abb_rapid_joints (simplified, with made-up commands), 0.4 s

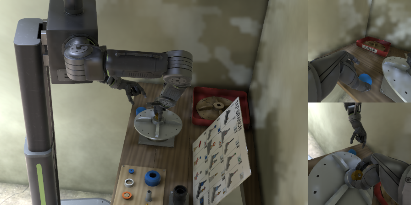R joints 95 12 -144 103 17 1 63, 379 17 103, 0 2 -100, -7 100 2, 30, tips 12 16 104, 21 57 105, 6 60 105, -8 34 52, -18 33 47. L joints -43 27 -15 123 -37 -27 117, 314 176 74, 47 -57 -67, -77 -63 -1, 43, tips 13 -1 105, 13 -77 106, 5 -36 62, -9 -34 55, -18 -33 50. Torso joints 898. Base. Camera 93 -1470 1279, 14 79 -59, 99 -13 6
T_ROB_R: MoveAbsJ [95.1,12.1,-143.8,102.8,17.0,0.8,63.1], v10, fine, tool0;
T_ROB_R: g_MoveTo 29.8;
T_ROB_R: Set_thumb [11.9,16.1,104.4];
T_ROB_R: Set_index [20.5,57.0,105.3];
T_ROB_R: Set_middle [5.8,59.9,104.8];
T_ROB_R: Set_ring [-8.2,33.6,52.3];
T_ROB_R: Set_little [-17.8,33.1,47.2];
T_ROB_L: MoveAbsJ [-42.6,27.5,-15.2,123.4,-37.5,-26.6,116.8], v10, fine, tool0;
T_ROB_L: g_MoveTo 43.0;
T_ROB_L: Set_thumb [12.6,-1.1,104.6];
T_ROB_L: Set_index [13.0,-77.0,105.8];
T_ROB_L: Set_middle [5.3,-36.2,62.3];
T_ROB_L: Set_ring [-8.6,-33.8,55.3];
T_ROB_L: Set_little [-18.2,-33.0,50.1];
Set_torso [898.3];
Set_base [0.0,0.0,0.0];

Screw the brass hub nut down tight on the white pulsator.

T_ROB_R: MoveAbsJ [94.5,7.9,-142.8,91.4,-14.3,26.7,73.9], v150, fine, tool0;
T_ROB_R: g_MoveTo 10.5;
T_ROB_R: Set_thumb [12.3,19.9,103.8];
T_ROB_R: Set_index [19.6,52.3,105.2];
T_ROB_R: Set_middle [4.8,56.2,104.6];
T_ROB_R: Set_ring [-8.2,33.7,55.6];
T_ROB_R: Set_little [-17.8,33.1,49.6];
T_ROB_L: MoveAbsJ [-42.6,27.5,-15.3,123.5,-37.5,-26.7,116.8], v10, fine, tool0;
T_ROB_L: g_MoveTo 43.4;
T_ROB_L: Set_thumb [13.2,-0.8,104.7];
T_ROB_L: Set_index [12.9,-77.0,105.8];
T_ROB_L: Set_middle [5.3,-36.2,62.4];
T_ROB_L: Set_ring [-8.7,-33.8,54.5];
T_ROB_L: Set_little [-18.0,-33.1,50.2];
Set_base [0.1,0.0,0.0];
